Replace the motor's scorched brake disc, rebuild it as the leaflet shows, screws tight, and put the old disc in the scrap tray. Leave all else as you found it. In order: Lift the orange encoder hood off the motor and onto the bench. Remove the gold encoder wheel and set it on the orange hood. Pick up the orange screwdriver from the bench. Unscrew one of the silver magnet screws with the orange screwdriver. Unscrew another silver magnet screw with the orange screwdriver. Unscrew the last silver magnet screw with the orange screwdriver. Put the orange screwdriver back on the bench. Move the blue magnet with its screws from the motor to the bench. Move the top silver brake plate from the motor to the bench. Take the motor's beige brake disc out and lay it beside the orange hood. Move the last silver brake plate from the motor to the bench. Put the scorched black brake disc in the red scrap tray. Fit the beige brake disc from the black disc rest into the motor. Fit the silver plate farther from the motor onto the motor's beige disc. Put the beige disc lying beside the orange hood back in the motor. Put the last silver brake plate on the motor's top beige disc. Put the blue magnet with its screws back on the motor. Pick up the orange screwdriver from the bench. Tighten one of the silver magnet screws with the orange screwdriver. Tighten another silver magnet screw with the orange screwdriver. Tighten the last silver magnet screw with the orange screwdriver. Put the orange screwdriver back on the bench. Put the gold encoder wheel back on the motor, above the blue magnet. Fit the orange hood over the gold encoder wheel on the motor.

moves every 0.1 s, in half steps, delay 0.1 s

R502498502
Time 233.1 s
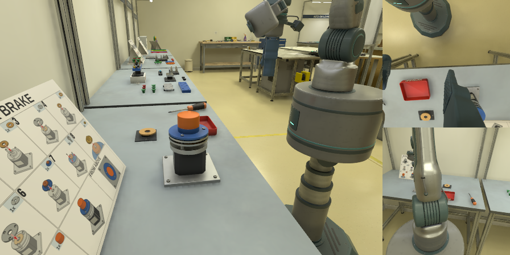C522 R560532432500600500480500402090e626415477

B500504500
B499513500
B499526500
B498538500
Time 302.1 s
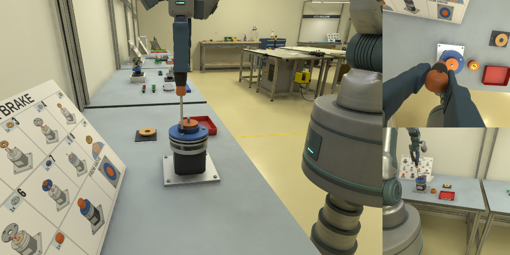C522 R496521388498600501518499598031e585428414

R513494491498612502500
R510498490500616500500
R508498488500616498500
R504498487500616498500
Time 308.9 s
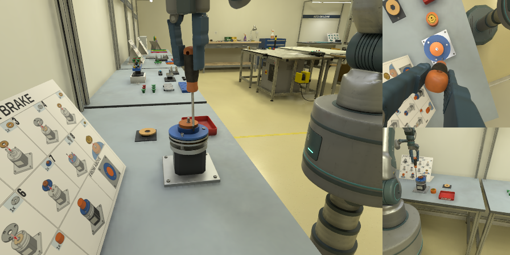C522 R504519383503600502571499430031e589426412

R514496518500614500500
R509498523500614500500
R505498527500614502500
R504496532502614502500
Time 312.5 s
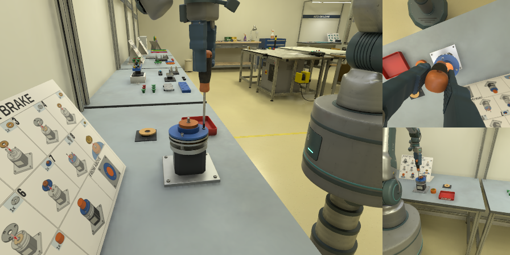C522 R506522394502600499471500404031e592424417

R514498497498394498500
R514498499500392498500
R515498501500392498500
R515498505500392498500
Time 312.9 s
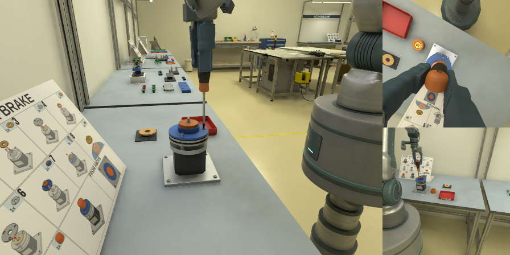C522 R509522393503600502550500414031e593423417

R514498507498392498500
R512498510498392498500
R510498510500394500500
R508498511500394500500
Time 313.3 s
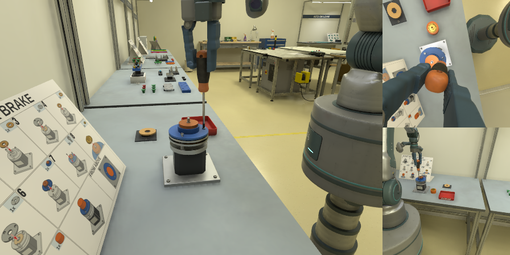C522 R511522395501600503598500478031e596421418

R507498513500392500500
R503498514500392500500
R501500514500392500500
R498500513500392500500
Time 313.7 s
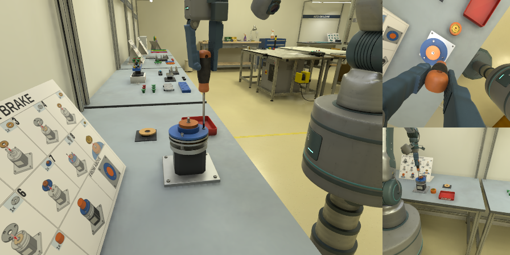C522 R512522398499600503582499557031e597421419

R496500511500394500500
R494500509500394500500
R493500507498400500500
R497500505498438500500
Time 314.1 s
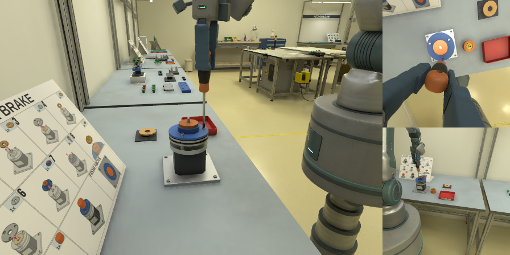C522 R510522400498600501517499599031e597421420

R500500502500478502500
hold
hold
R502496502
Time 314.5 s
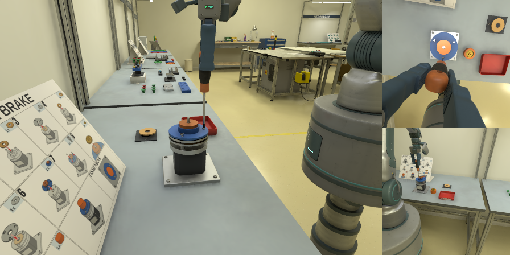C522 R510522400498600501507499600031e597421420

R504494501498510500500
R507492496500550500500
R513494493500594502500
R513496491500612502500
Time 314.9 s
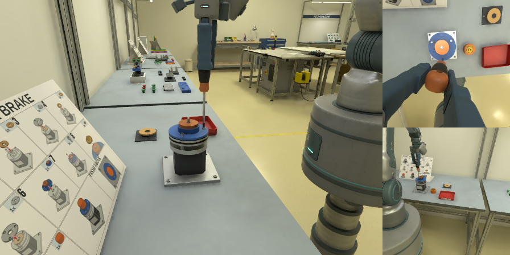C522 R511521399498600502543499590031e598420419

R510496490498616500500
R506498489498616498500
R504498487500616498500
R500496488500616500500
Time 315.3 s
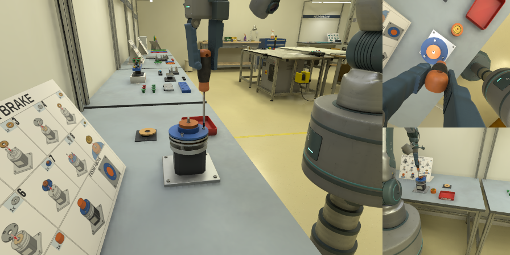C522 R512521396500600503597499524031e597421418

R498496488500614502500
R496498491498614502500
R492496491498616502500
R491496496500616500500
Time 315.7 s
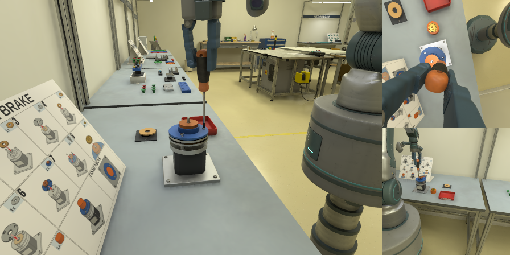C522 R510521394502600502580500440031e595422417

R489498498500616500500
R488498500500616502500
R490496502500616502500
R491496506500616502500
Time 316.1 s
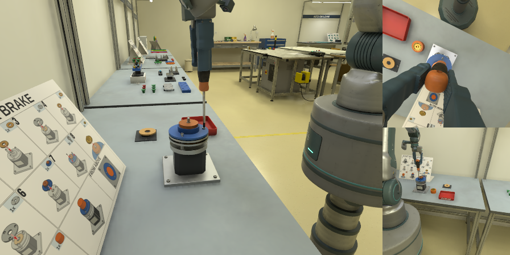C522 R507521393503600500505500400031e592424417

R492496510500616502500
R492498512500616502500
R494498513500616502500
R499498515500616502500
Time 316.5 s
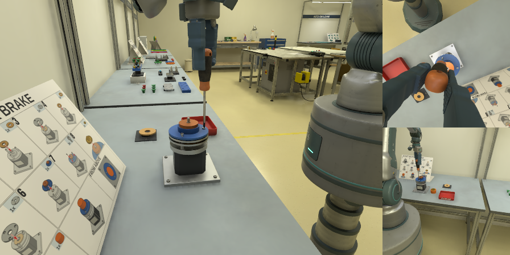C522 R505521395502600497425499433031e591424418

R501498516500616500500
R505498515502616500500
R507498513502610500500
R508498511502586500500
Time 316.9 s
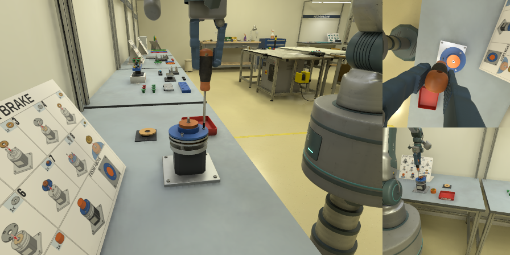C522 R505521398499600497401499514031e593422420

R506498509500558500500
R505502505500530500500
R502504502502504500500
R500506498502470500500
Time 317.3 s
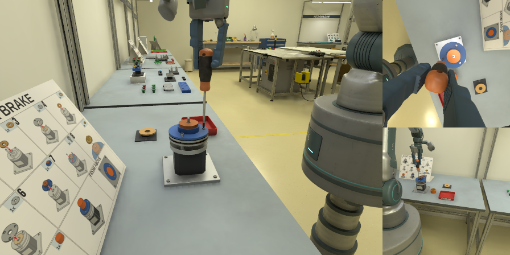C522 R506521399498600497408500540031e594422420

R499506494500438500500
R498506492500410500500
R500504488500392502500
R502504487500384502500
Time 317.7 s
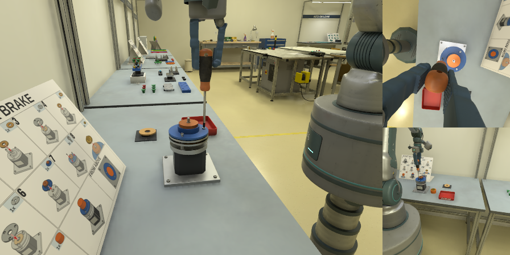C522 R505521397501600497402500479031e592423419

R504504489498384502500
R506504491498384502500
R510504490498384502500
R513504491498384502500
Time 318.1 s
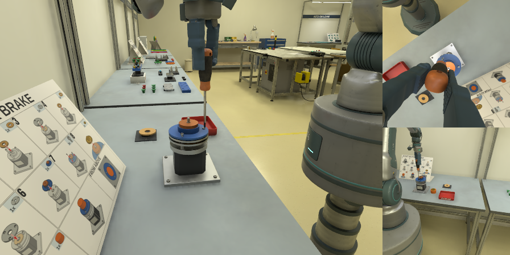C522 R506521394503600499452500412031e591424418

R513504493498384502500
R514504497498382500500
R514504499498382500500
R515504501498384500500
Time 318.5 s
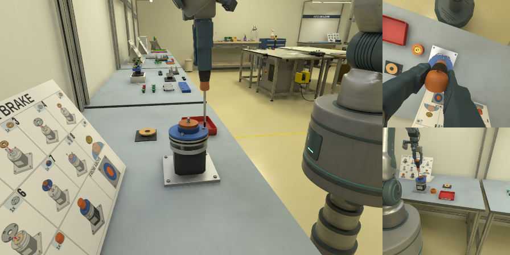C522 R509521393503600501537500407031e593423417

R515504503498384500500
R514504507498384500500
R512504510498384500500
R511504512498384498500
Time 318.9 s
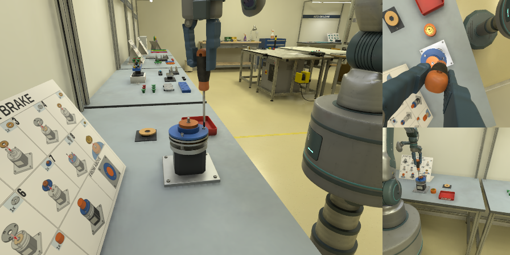C522 R511521395501600503595500468031e596421417

R507504515500382498500
R505504513500382500500
R503504514500384500500
R499504515500384500500
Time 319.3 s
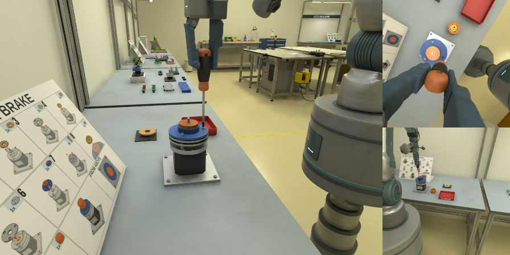C522 R512521397499600502586500552031e598420419

R496504513500384500500
R494506511500384502500
R493506507500392502500
R494506503500432502500
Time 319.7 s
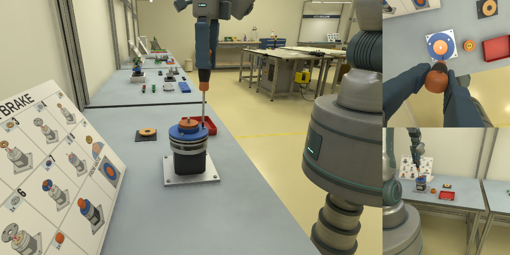C522 R510521400498600500518500598031e598420420

R498506500500474502500
hold
hold
R502492500
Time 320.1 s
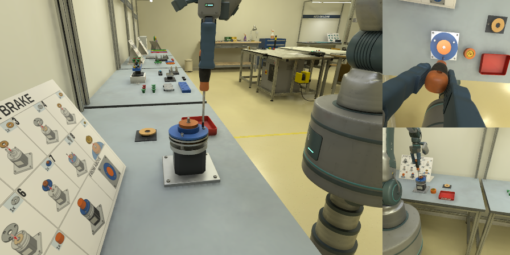C522 R510521400497600500507500600031e597420420

R502478500500506502500
R508464498500546500500
R513460495500588500500
R513474493500608500500
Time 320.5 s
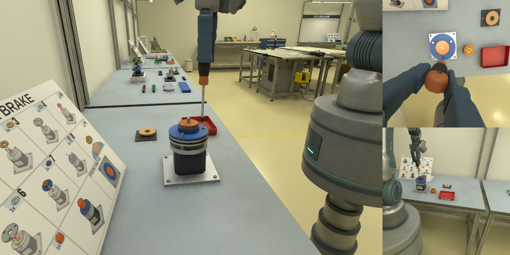C522 R511515399497600502541500591031e600419420

R510488490500612500500
R506494489500610498500
R504494489498610500500
R502494489498610500500
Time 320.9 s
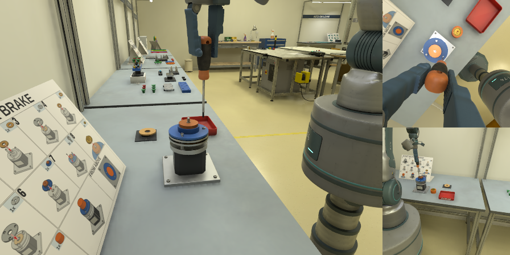C522 R512514396499600503595500530031e600420419

R500494490498610500500
R496496489500610500500
R494496491500610500500
R493494493500610502500
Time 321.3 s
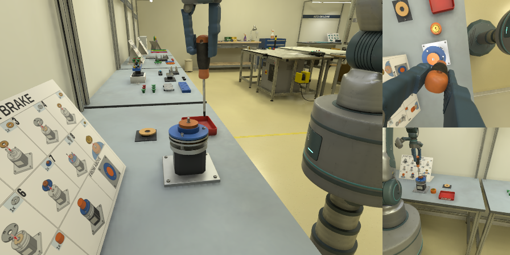C522 R511513394502600502586499449031e597421418

R491492496500612502500
R492494500500612502500
R490496502500610502500
R491494504498610502500
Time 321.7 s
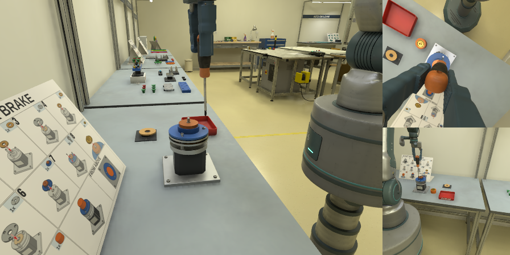C522 R508513393503600500518500402031e595422418

R489494506500610502500
R492494510500610502500
R494494511500610502500
R496494513502610502500
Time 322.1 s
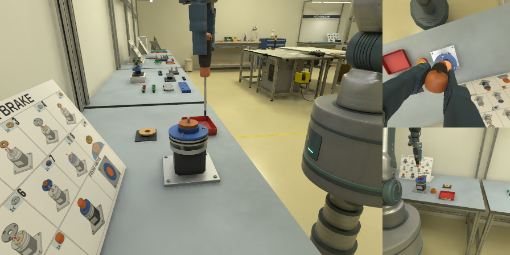C522 R506512395502600497439499421031e594422419

R499494515502610500500
R501494514500612500500
R503494516500612502500
R507494515502610502500
